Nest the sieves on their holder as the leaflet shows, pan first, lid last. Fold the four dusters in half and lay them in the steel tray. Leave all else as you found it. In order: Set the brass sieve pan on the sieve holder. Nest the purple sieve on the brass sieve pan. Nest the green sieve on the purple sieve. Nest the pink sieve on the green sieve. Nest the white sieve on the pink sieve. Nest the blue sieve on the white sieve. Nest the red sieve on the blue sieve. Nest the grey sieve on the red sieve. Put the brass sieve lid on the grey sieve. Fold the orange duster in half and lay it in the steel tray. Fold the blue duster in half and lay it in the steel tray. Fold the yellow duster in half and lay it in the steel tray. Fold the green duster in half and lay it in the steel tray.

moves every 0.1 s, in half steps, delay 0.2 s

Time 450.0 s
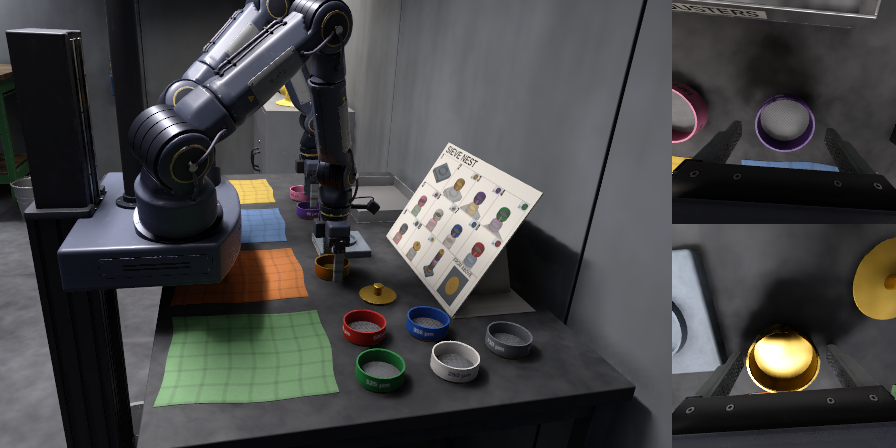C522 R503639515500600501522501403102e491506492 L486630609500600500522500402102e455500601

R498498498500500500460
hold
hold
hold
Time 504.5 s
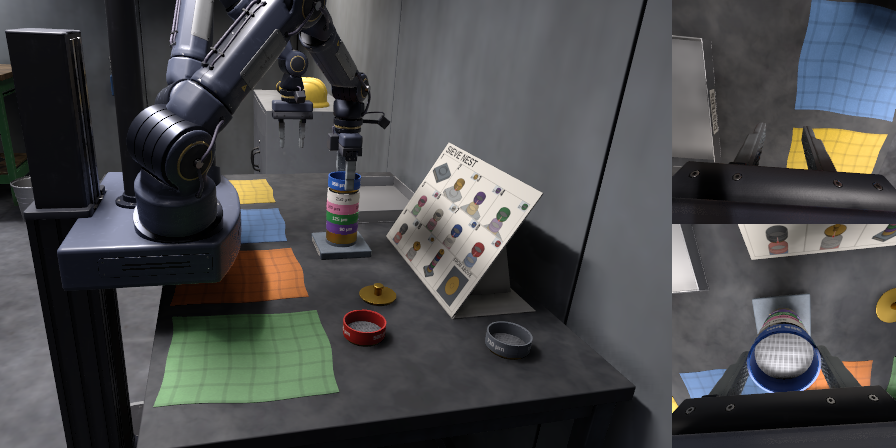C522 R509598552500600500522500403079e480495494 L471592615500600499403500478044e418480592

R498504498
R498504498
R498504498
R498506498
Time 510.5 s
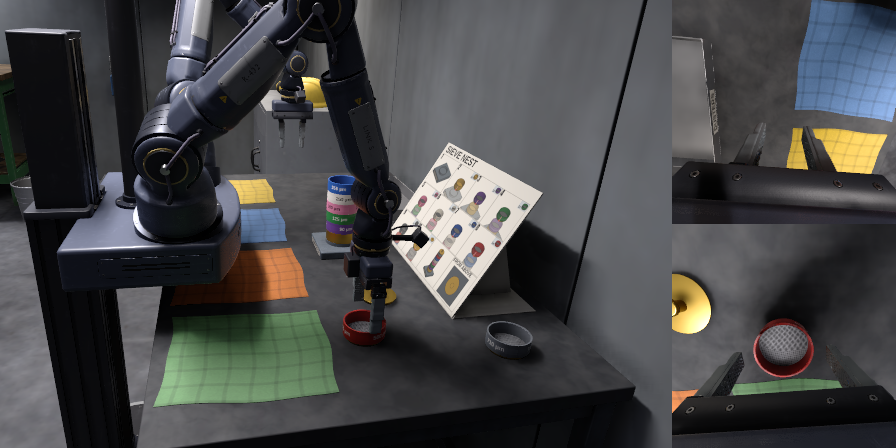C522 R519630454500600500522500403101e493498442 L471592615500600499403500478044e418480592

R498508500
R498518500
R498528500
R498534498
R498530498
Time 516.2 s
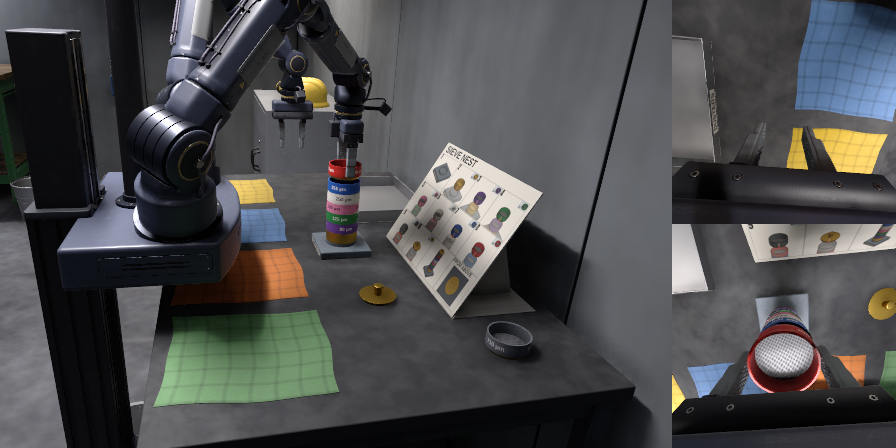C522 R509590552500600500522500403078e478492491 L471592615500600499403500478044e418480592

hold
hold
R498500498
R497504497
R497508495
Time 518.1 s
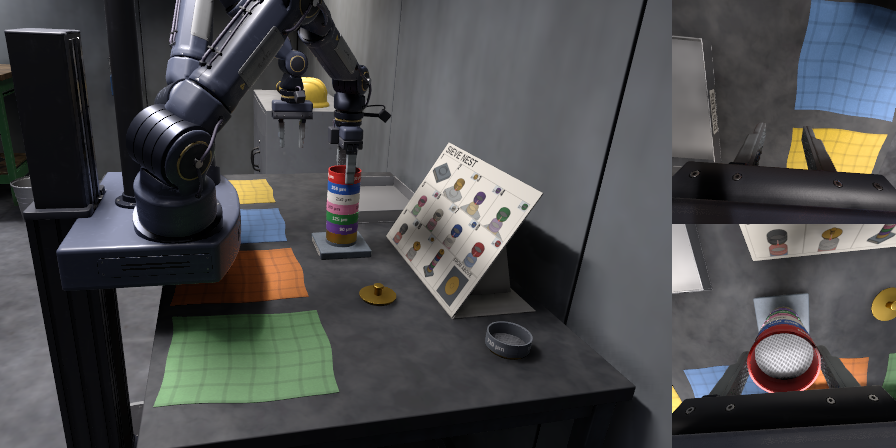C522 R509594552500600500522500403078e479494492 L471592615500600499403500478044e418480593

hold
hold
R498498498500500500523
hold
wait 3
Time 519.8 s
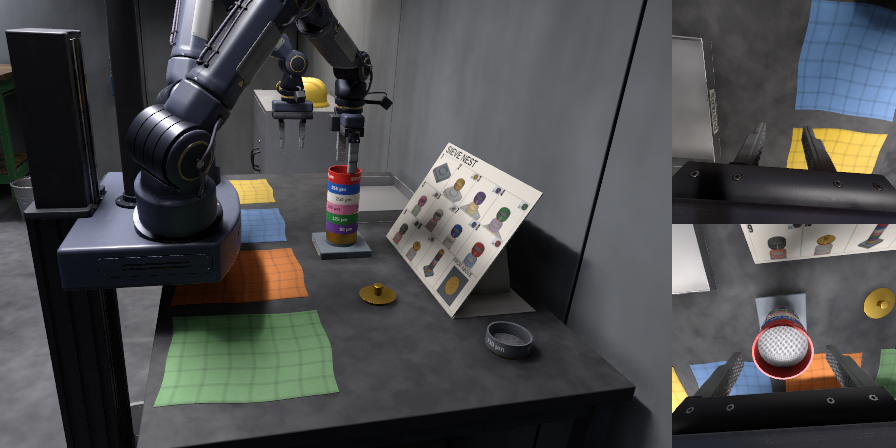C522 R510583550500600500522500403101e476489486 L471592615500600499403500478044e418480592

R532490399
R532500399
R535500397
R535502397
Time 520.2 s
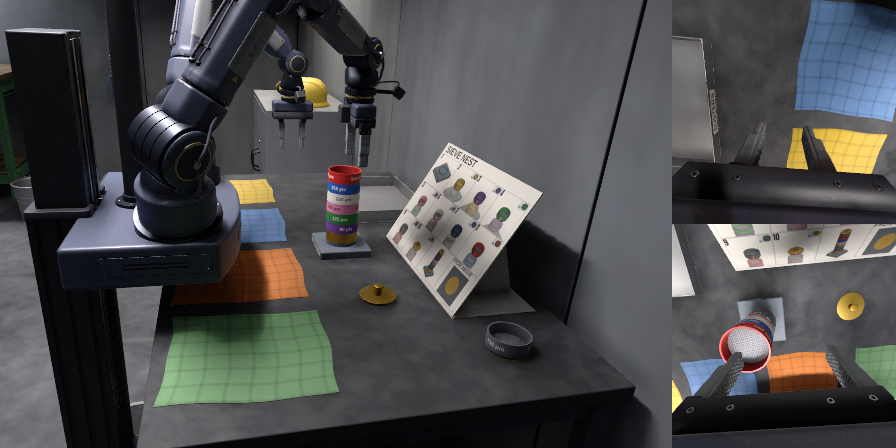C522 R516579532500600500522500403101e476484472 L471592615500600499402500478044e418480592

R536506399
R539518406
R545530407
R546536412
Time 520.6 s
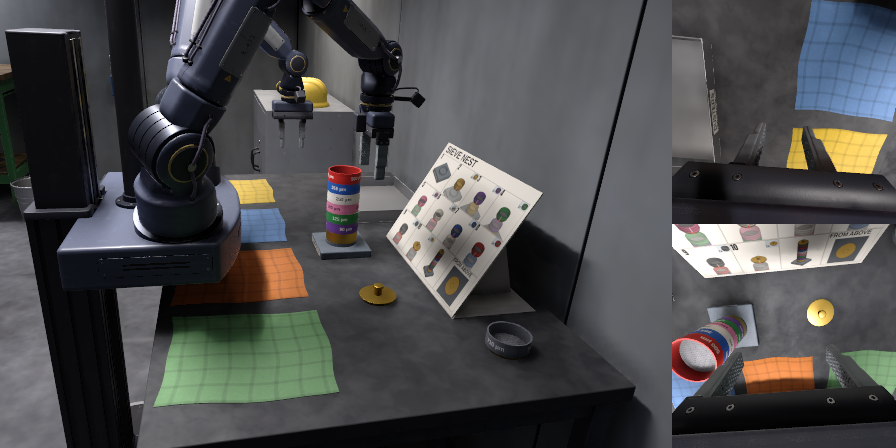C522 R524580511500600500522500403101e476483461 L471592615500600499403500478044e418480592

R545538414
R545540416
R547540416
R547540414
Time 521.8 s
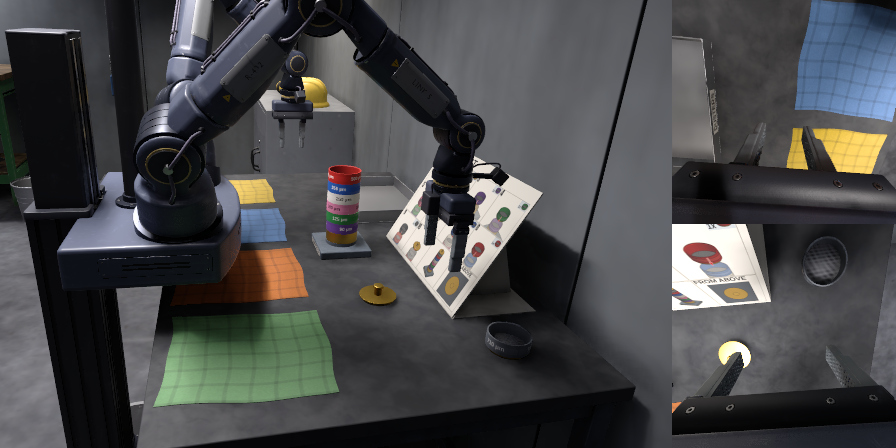C522 R555605458500600501522501403101e495500444 L471592615500600499403500478044e418480592

R588544472
R588546480
R584552479
R560554486
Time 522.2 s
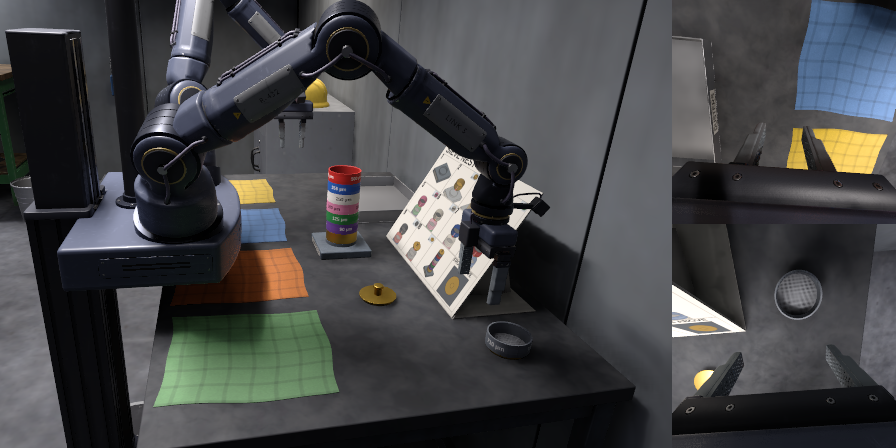C522 R573615451500600501522501403101e507518444 L471592615500600499403500478044e418480592

R537556492
R517550498
R506536499
R500518500
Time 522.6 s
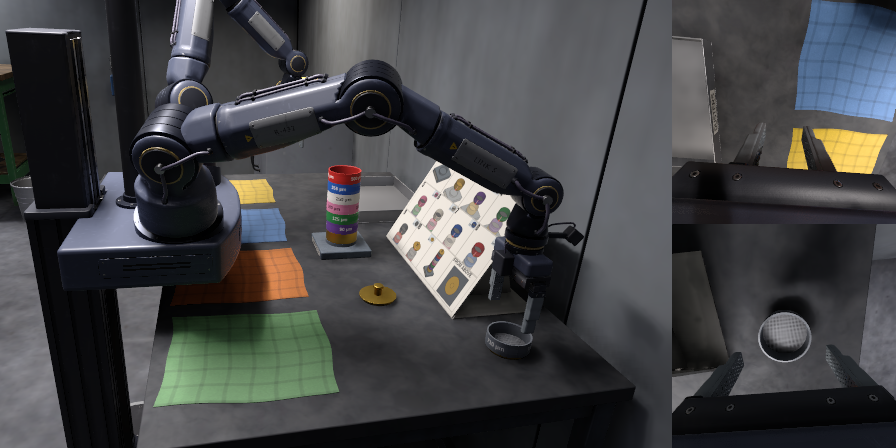C522 R584627448500600501522501403101e514534445 L471592615500600499403500478044e418480592

hold
R498498500
hold
hold
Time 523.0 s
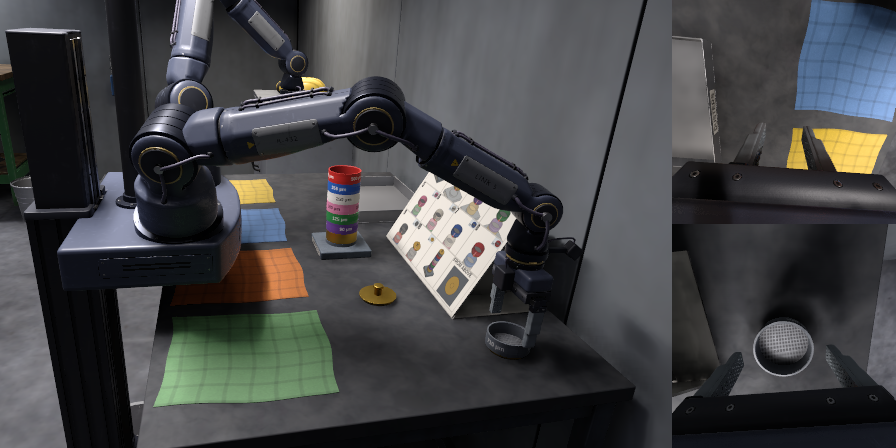C522 R585630448500600500522500403101e514536445 L471592615500600499403500478044e418480592

hold
hold
R498498502
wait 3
R498506500
R498516500
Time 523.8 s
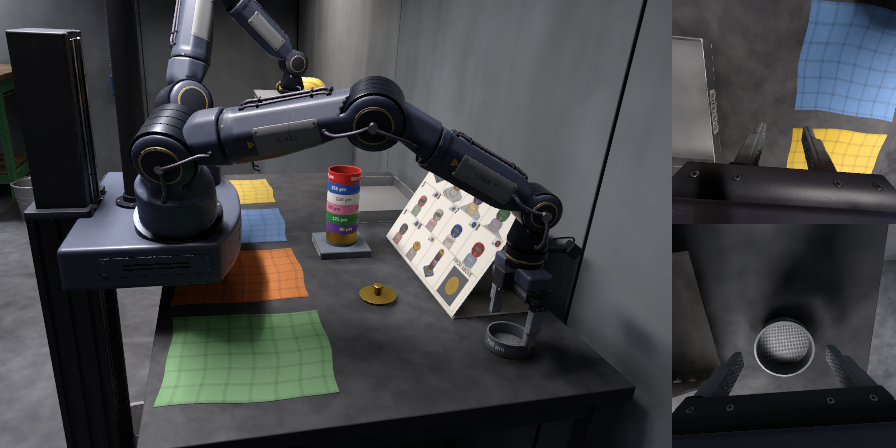C522 R585630448500600500522500403101e514536445 L471592615500600499403500478044e418480592

R498528500
R500534500
R500530498
R498524498
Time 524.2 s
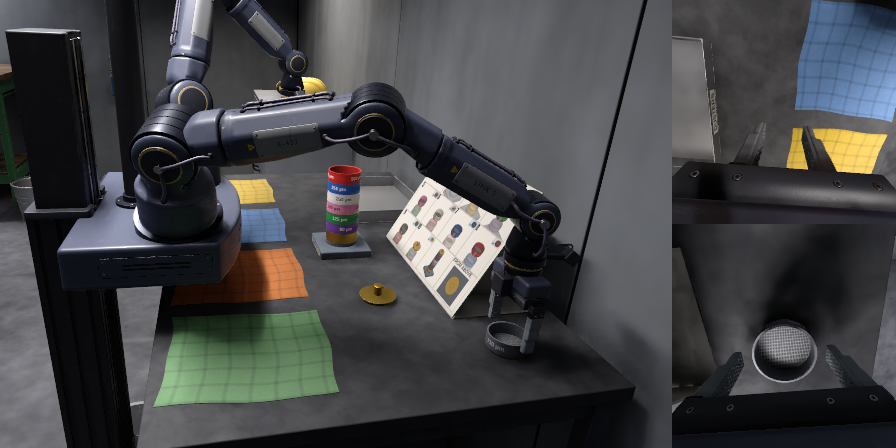C522 R585636448500600500522500403101e515540446 L471592615500600499403500478044e418480592

R500510500
hold
hold
R496498499500500500460
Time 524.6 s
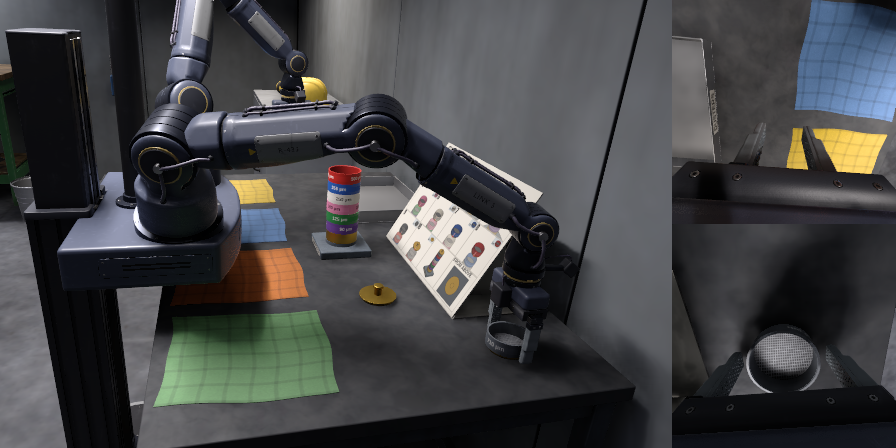C522 R585639448500600500522500403101e516543446 L471592615500600499403500478044e418480592

R496500499500500500460
R498498500500500500460
hold
R498498500
R498500500500500500466
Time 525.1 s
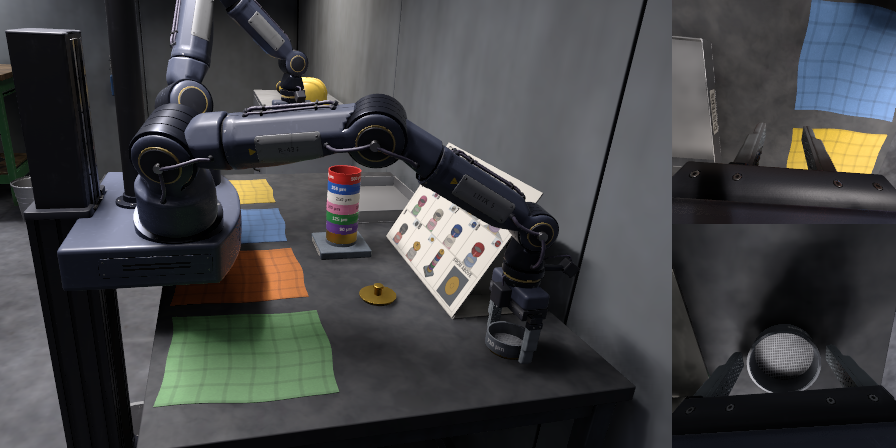C522 R585639448500600500522500403089e516543446 L471592615500600499403500478044e418480592

hold
hold
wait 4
R498486500
R496468499
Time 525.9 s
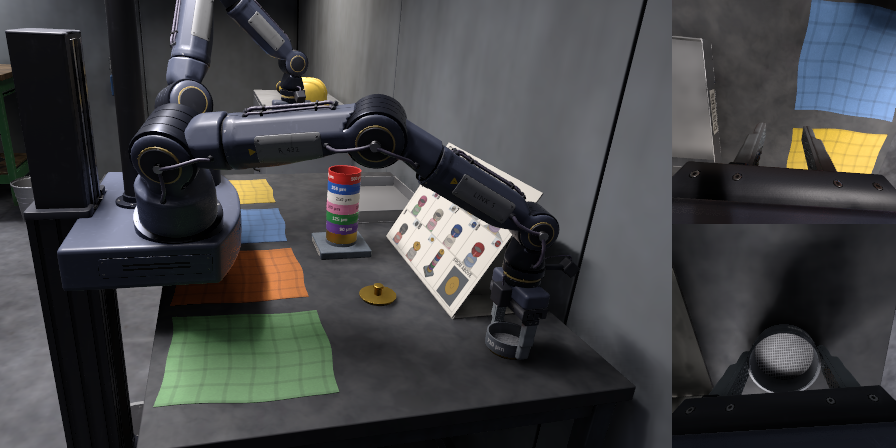C522 R585639448500600500522500403078e516543446 L471592615500600499403500478044e418480592

R494448501
R485434501
R469422503
R451414508
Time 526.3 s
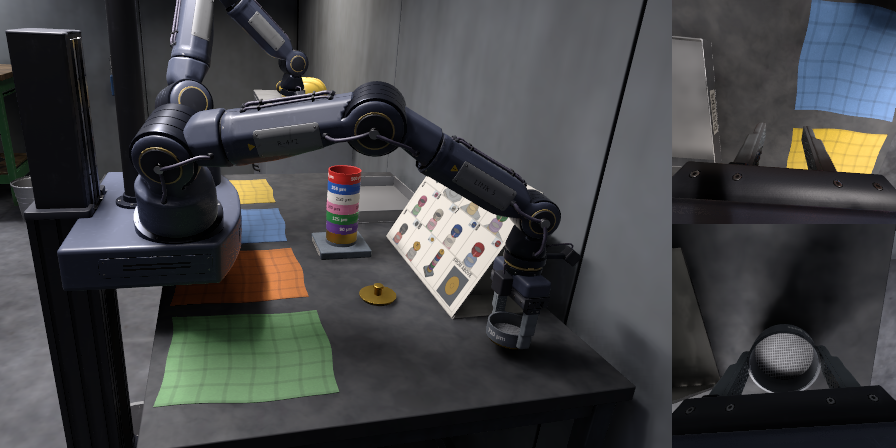C522 R584630449500600500522500403078e514535445 L471592615500600499403500478044e418480592

R432420512
R419434513
R415440516
R415444523
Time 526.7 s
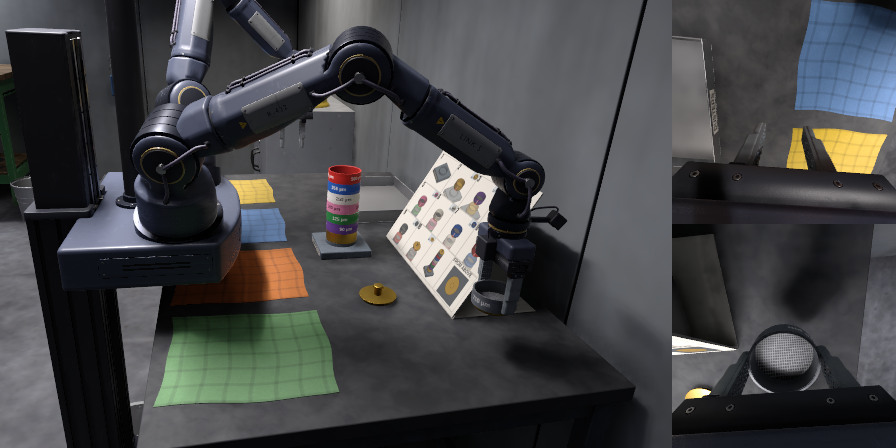C522 R571614451501600500522500403078e505513443 L471592615500600499403500478044e418480592

R419448536
R425452551
R434456570
R444460580
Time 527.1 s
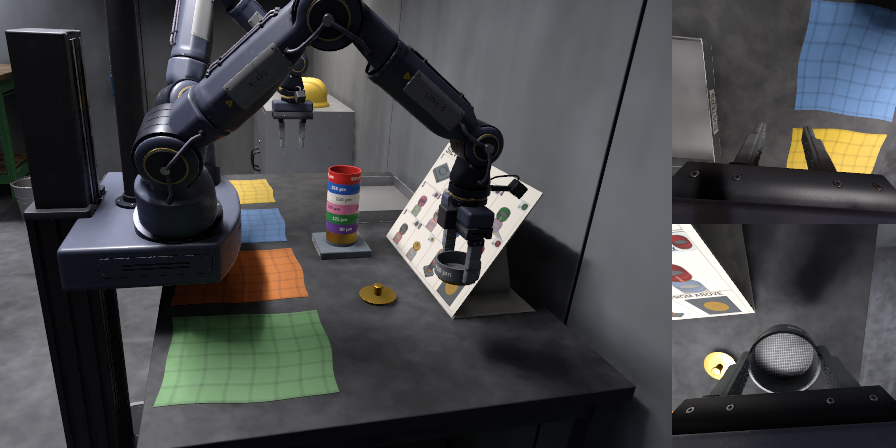C522 R555604458501600500522500403078e493498444 L471592615500600499403500478044e418480592

R451464586
R453466586
R454466588
R455468586
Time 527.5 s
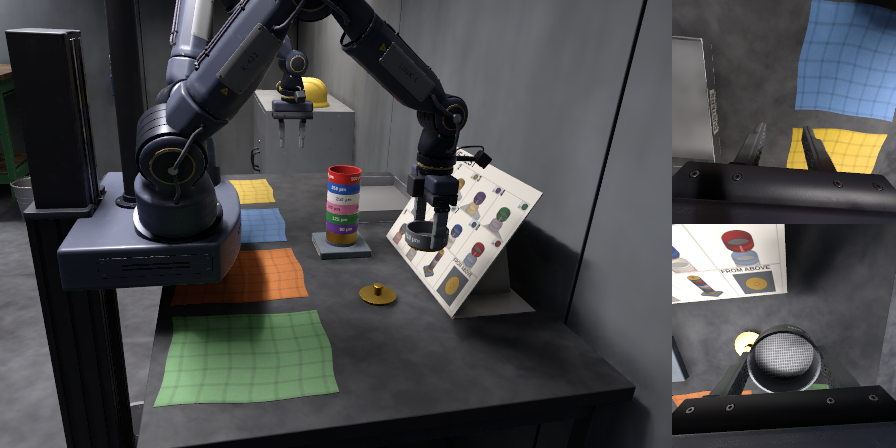C522 R544596475500600500522500403078e486490450 L471592615500600499403500478044e418480592

R455466586
R453466586
R452466588
R455468586e488492528
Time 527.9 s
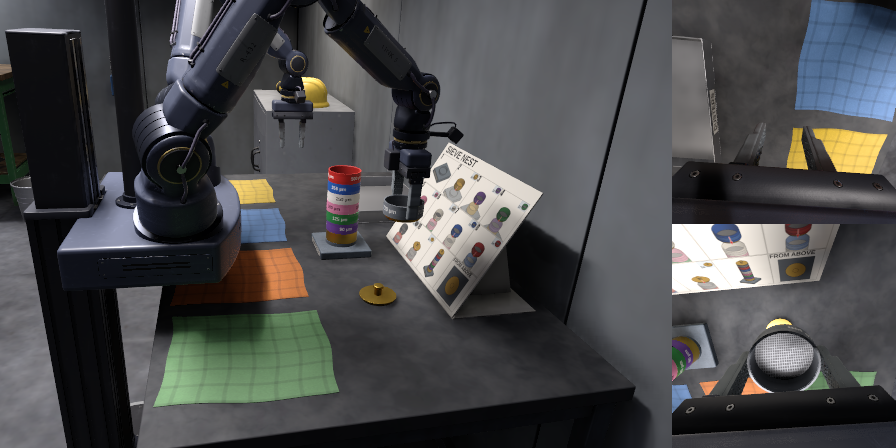C522 R534589494500600500522500403078e481486457 L471592615500600499403500478044e418480592

R454468588
R455468586
R455470586
R456474589
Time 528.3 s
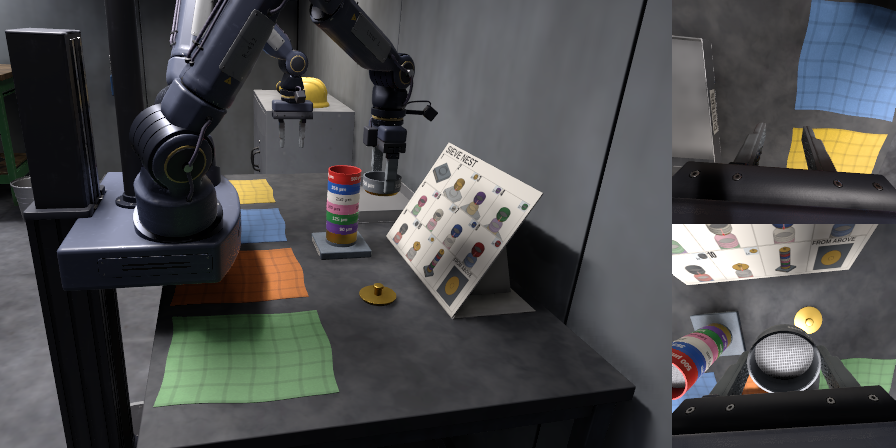C522 R525583512500600500522500403078e477484464 L471592615500600499403500478044e418480592

R459482594
R460488592
R462494592
R464500590
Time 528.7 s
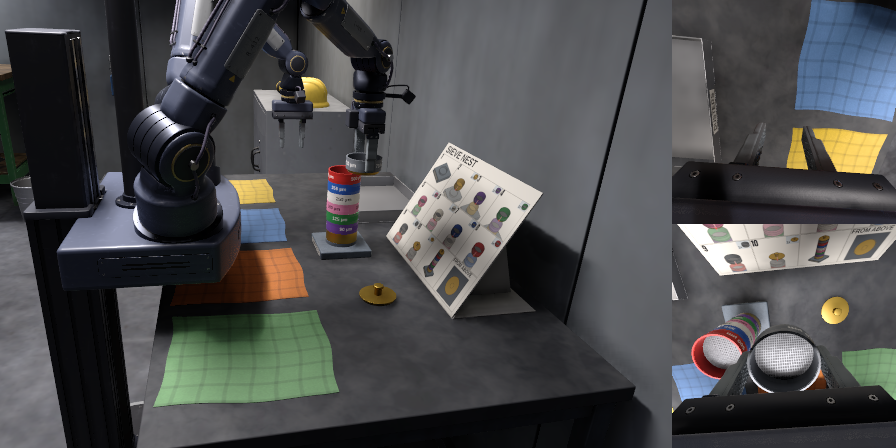C522 R516579532500600500522500403078e476485474 L471592615500600499403500478044e418480592

R470508582
R476516562
R483522539
R489524520
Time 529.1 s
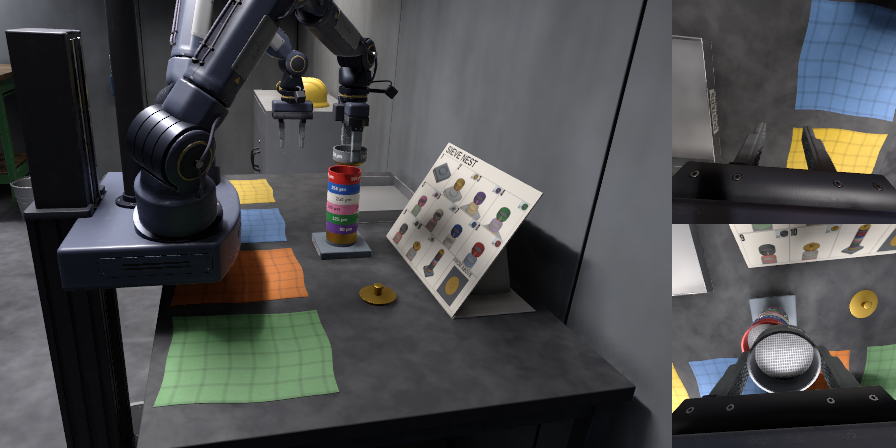C522 R510580549500600500522500403078e475489486 L471592615500600499403500478044e418480592

R494514507
hold
hold
hold
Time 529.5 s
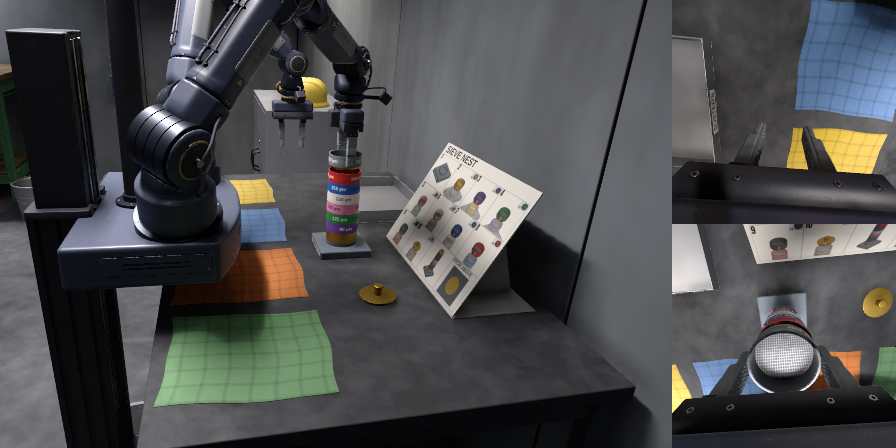C522 R509584552500600500522500403078e476490489 L471592615500600499403500478044e418480592

hold
hold
R499498496
R499498494
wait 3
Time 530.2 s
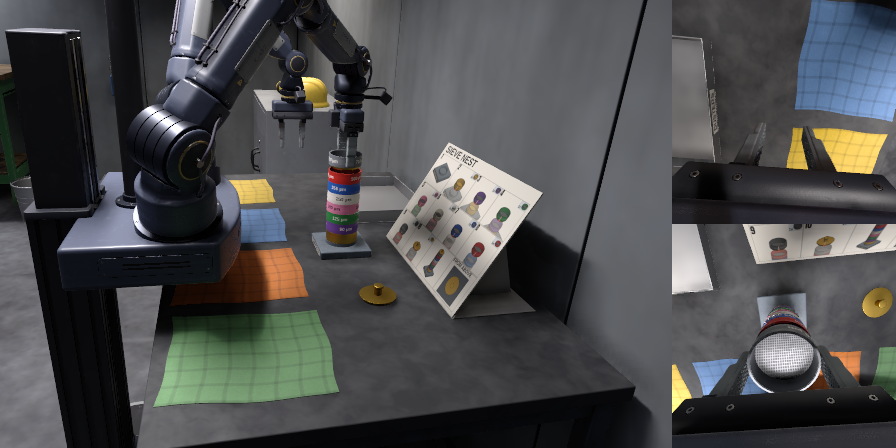C522 R509584551500600500522500403078e476490489 L471592615500600499403500478044e418480592

R498500498
R498502500
R498506500
R498506500
R498506498
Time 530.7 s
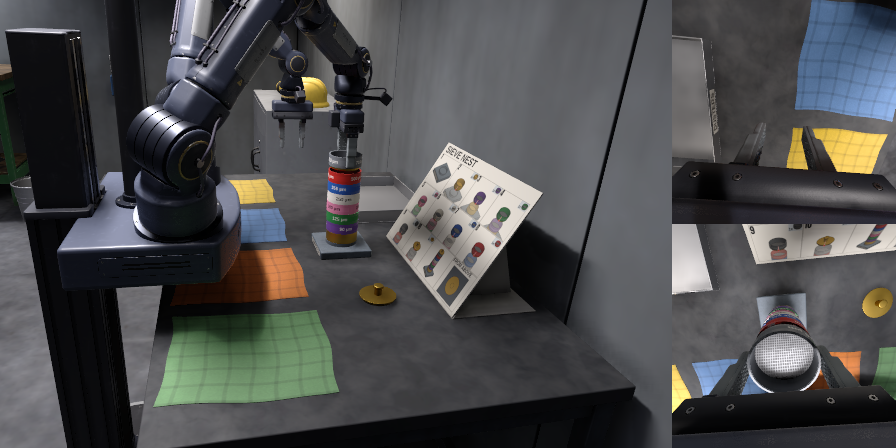C522 R509585552500600500522500403078e476490490 L471592615500600499403500478044e418480592

R498506498
R498506498
R498506498
R498506498
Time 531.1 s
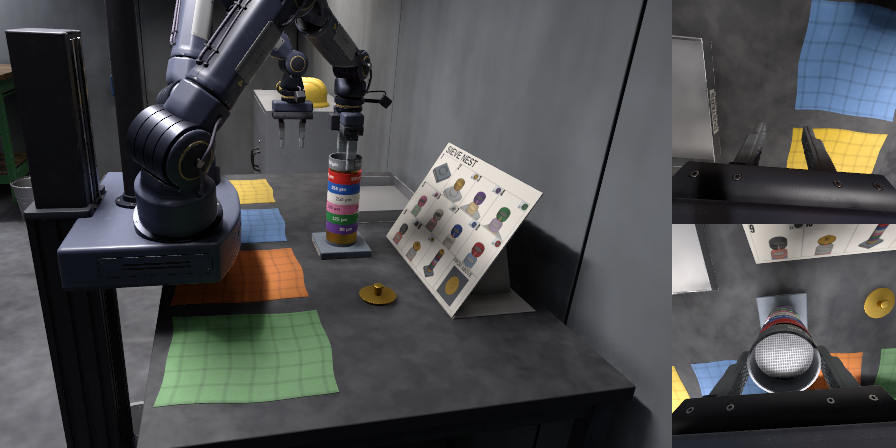C522 R509586552500600500522500403078e476491490 L471592615500600499403500478044e418480592

R498506498
R498504498
R498504498
R498508498
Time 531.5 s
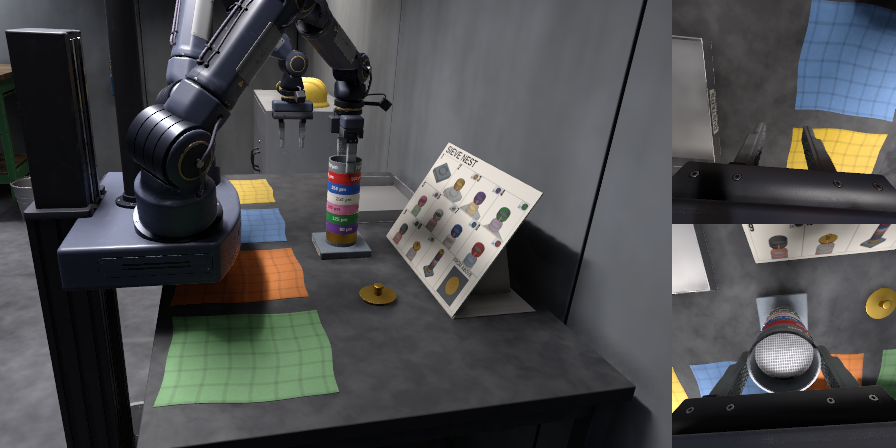C522 R509588552500600500522500403078e477491490 L471592615500600499403500478044e418480592

R498510498
R498498498
hold
hold
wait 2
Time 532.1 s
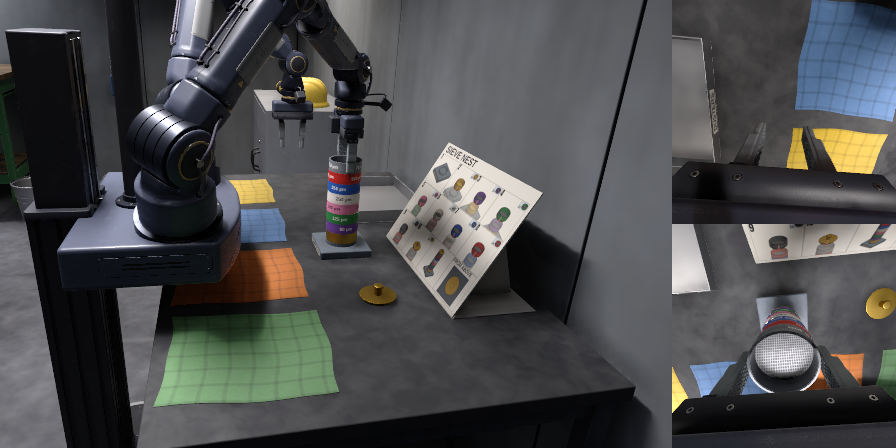C522 R509588552500600500522500403078e477491490 L471592615500600499403500478044e418480592

hold
R498498498500500500523
hold
hold
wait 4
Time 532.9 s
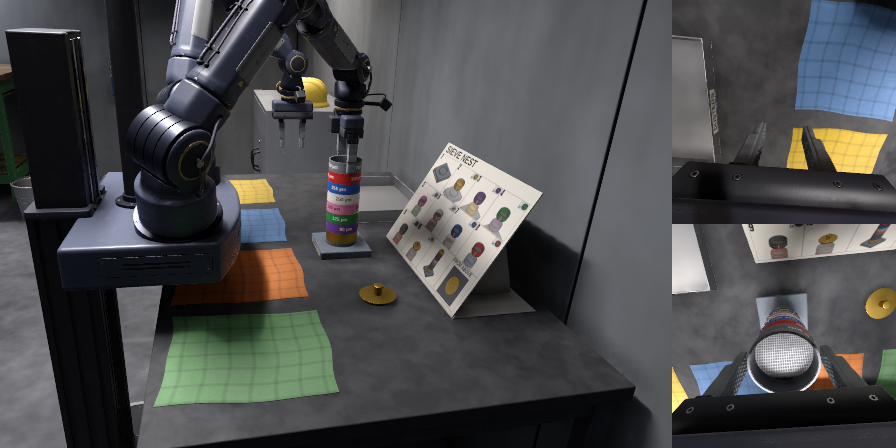C522 R509588552500600500522500403101e477491490 L471592615500600499403500478044e418480592

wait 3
R498486498
R499470496
R499450496
R500440490
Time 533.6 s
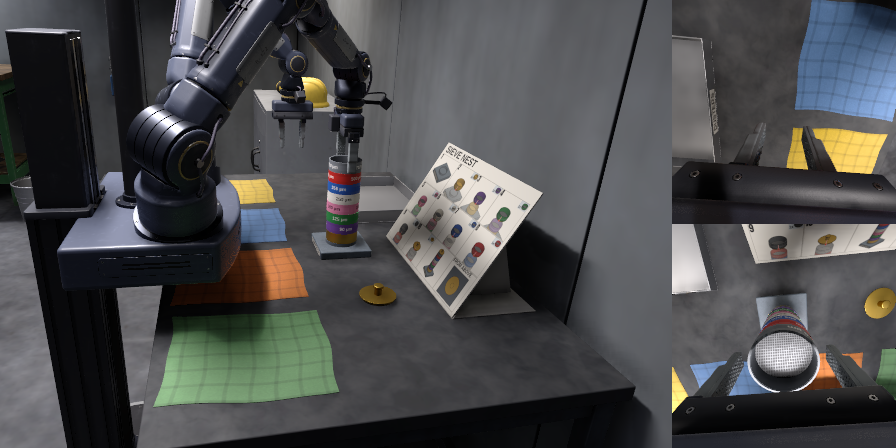C522 R509585552500600500522500403101e476490490 L471592615500600499403500478044e418480592

R506440464
R514450434
R521470412
R523490405
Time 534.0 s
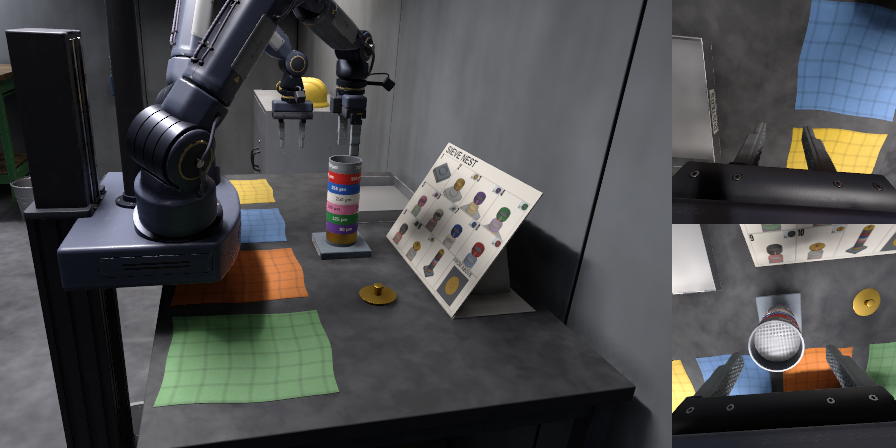C522 R511573545500600500522500403101e474485482 L471592615500600499403500478044e418480592

R524500401
R523502403
R523512403
R523528411
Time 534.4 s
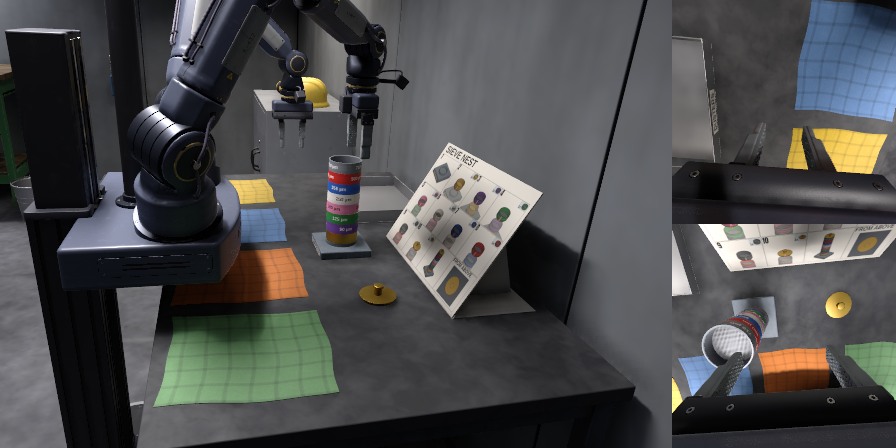C522 R516572525500600501522501403101e472481468 L471592615500600499403500478044e418480592

R523550421
R521566431500500500460
R519576439500500500460
R519578443500500500460
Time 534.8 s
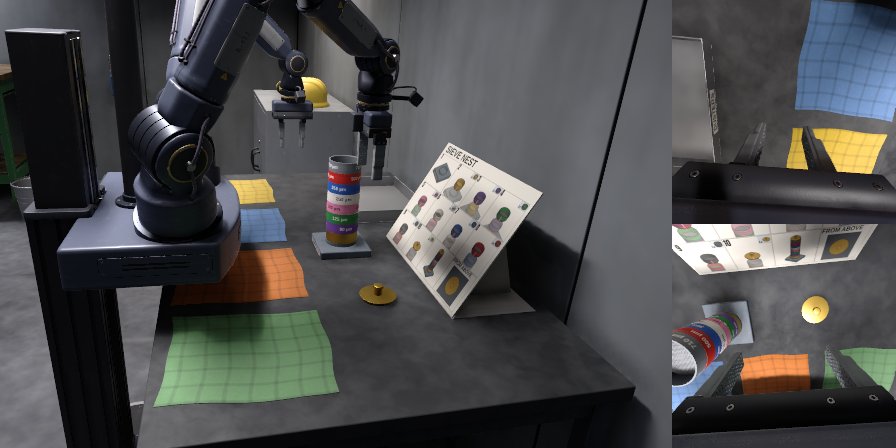C522 R521582509500600501522501403101e474482461 L471592615500600499403500478044e418480592

R519582443
R521580443500500498460
R517580448500500498468
R514586452
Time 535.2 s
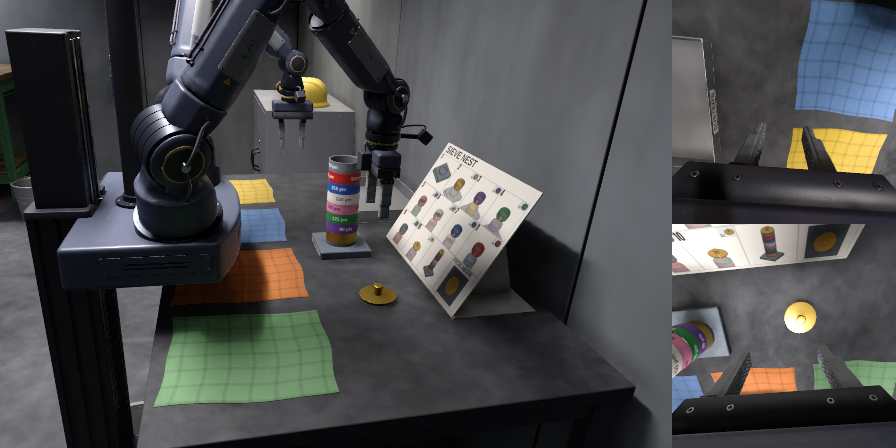C522 R526599497500600501522501403067e482486460 L471592615500600499403500478044e418480592

R511590468
R506594483
R501584494
R498568498
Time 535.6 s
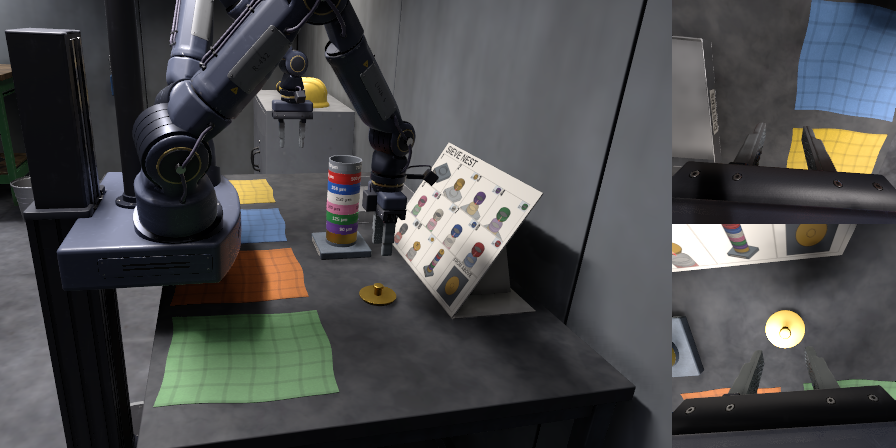C522 R528618490500600501522501403050e492495462 L471592615500600499403500478044e418480592

R498550500
R498536498
R498520498
hold
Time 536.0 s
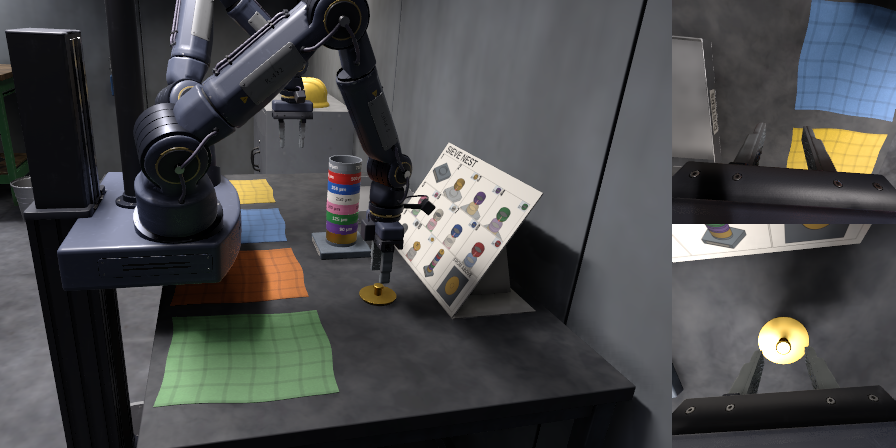C522 R528630490500600501522501403050e498503466 L471592615500600499403500478044e418480592

hold
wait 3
R500498500
hold
hold
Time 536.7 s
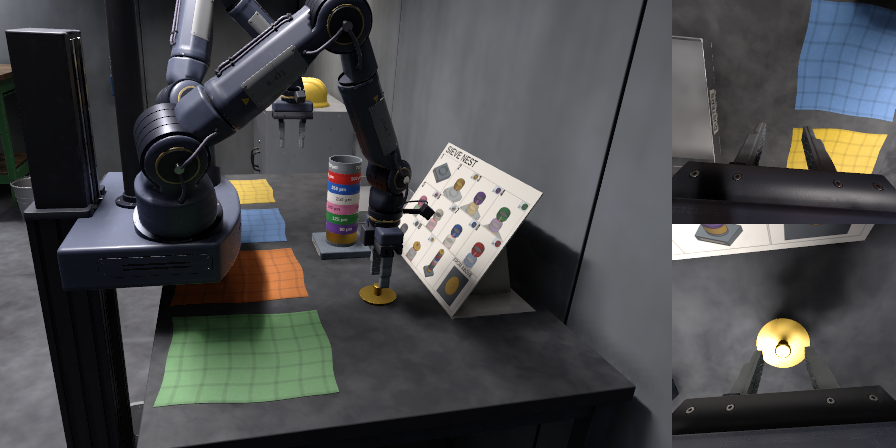C522 R528631490500600501522500403050e499503466 L471592615500600499403500478044e418480592

R498500500
hold
R498500500
R498506500
R498514500
R498526498
R498532498
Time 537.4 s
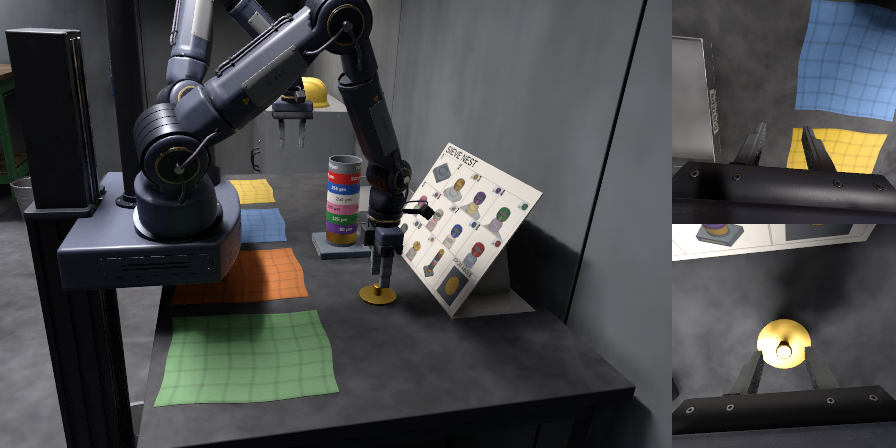C522 R528632490500600501522501403050e499504467 L471592615500600499403500478044e418480592

R498530500
R498520500
R498510500
hold
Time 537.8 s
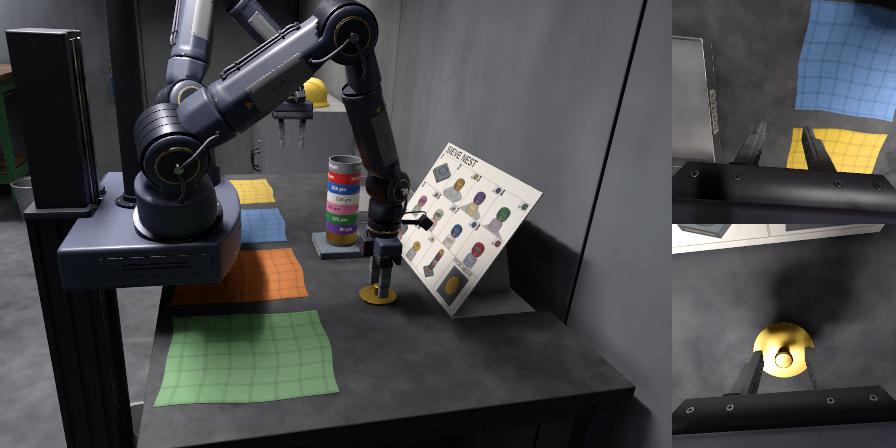C522 R528638490500600501522500403050e502508469 L471592615500600499403500478044e418480592

hold
R498498500500500500460
R498498500500500500460
R498498498500500500460
R498498498500500500460
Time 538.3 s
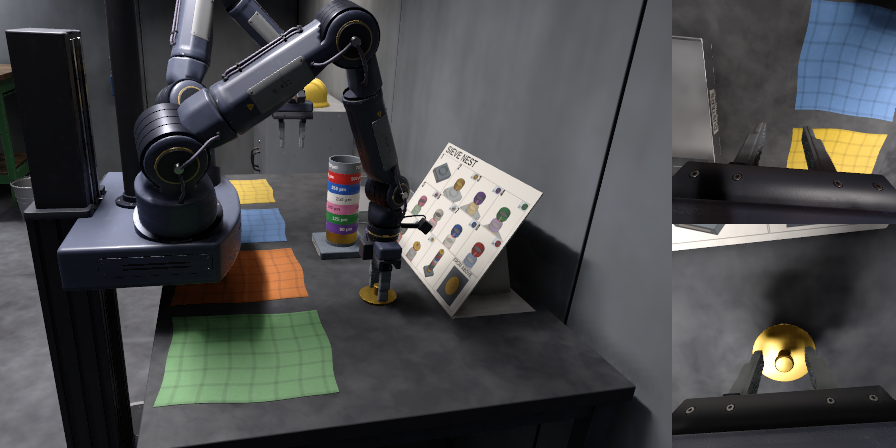C522 R528639490500600500522500403049e502509470 L471592615500600499403500478044e418480592

R498498498500500500471
hold
hold
hold
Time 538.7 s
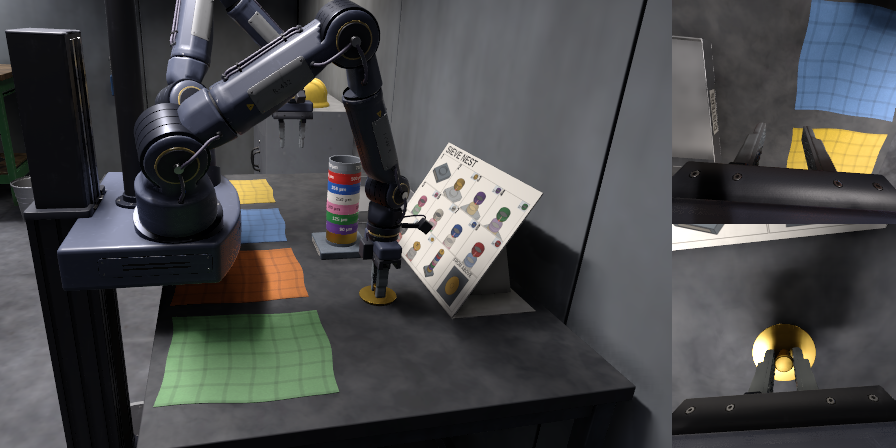C522 R528639490500600500522500403020e502509469 L471592615500600499403500478044e418480592

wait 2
R500486500
R500472500
R498454500
R496440501
R494422507
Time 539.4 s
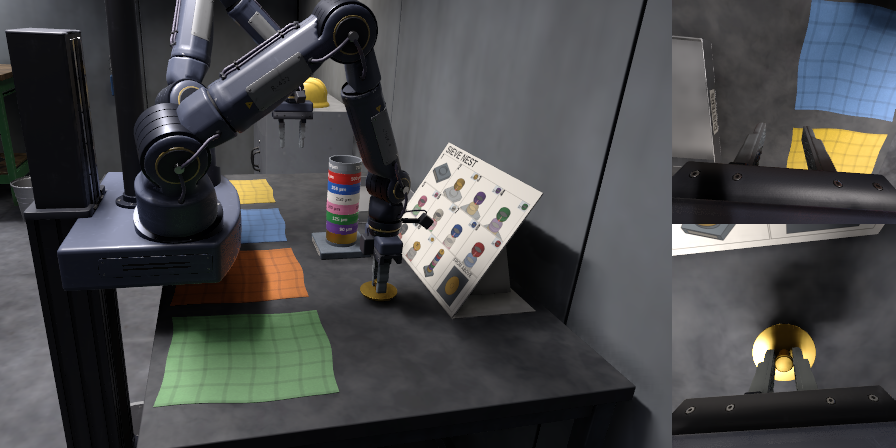C522 R528634490500600500522500403020e500505468 L471592615500600499403500478044e418480592

R493412513
R491408523
R487410530
R483416539
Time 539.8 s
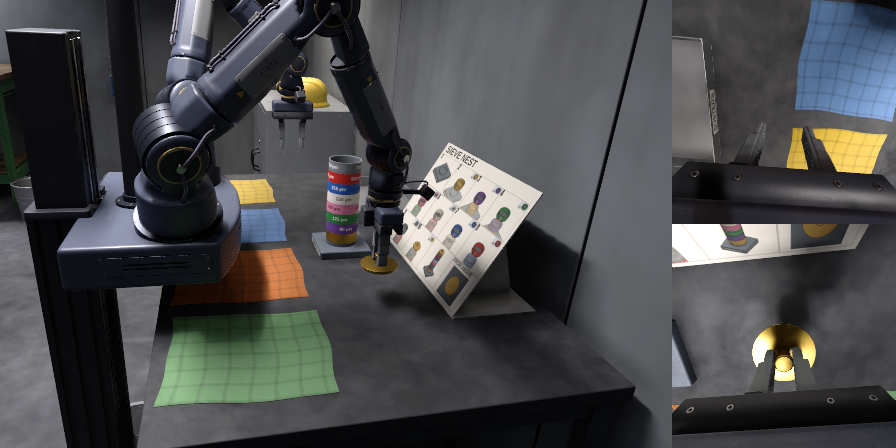C522 R527616493500600500522500403020e491494464 L471592615500600499403500478044e418480592

R482418545
R482418547
R480420547
R480420547
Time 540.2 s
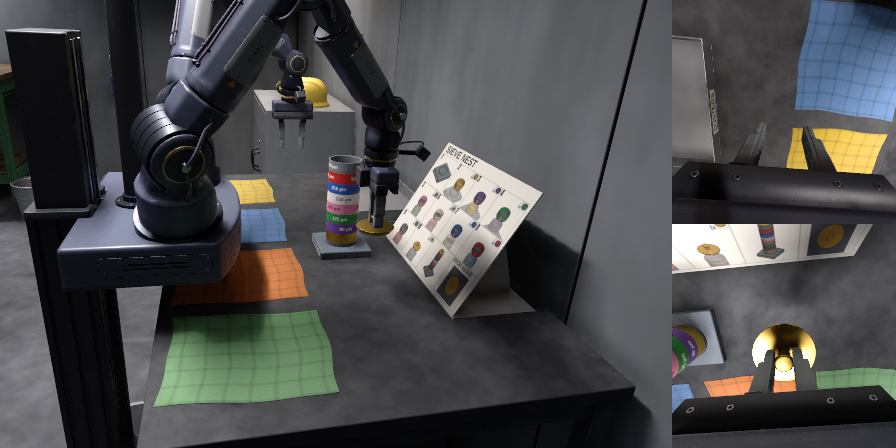C522 R524599502500600500522500403020e481486464 L471592615500600499403500478044e418480592

R482420547
R481422549
R480424555
R478438563
